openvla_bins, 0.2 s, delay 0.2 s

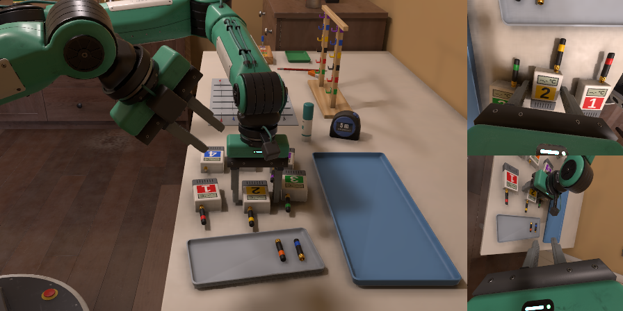R -37 -30 643, 61 47 63, 62 -78 -2, 26. L 43 76 913, -1 88 47, -100 0 -1, 66. Camera 506, 0 -89 -46

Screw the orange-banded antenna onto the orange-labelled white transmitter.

128 128 128 128 128 128 59 127 122 125 128 128 128 154
